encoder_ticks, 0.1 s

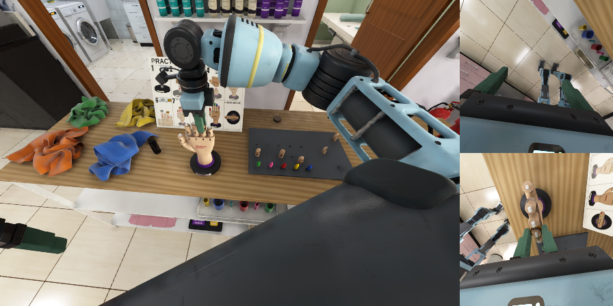R joints 118 23 -82 86 92 -99 0, 543 -100 1003, 0 0 -100, 89 -46 0, 22. L joints 125 66 -78 139 -72 101 -105, 327 263 1032, 0 0 -100, 0 -100 0, 110. Torso joints 412. Base. Head -24 51. Camera 180 -31 1313, 57 -26 -78, -41 -91 0
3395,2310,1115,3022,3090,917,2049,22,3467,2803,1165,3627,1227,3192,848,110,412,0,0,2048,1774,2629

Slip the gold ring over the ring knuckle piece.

3389,2315,1092,3031,3086,945,2051,0,3471,2803,1168,3627,1231,3194,849,110,411,0,0,2048,1773,2629
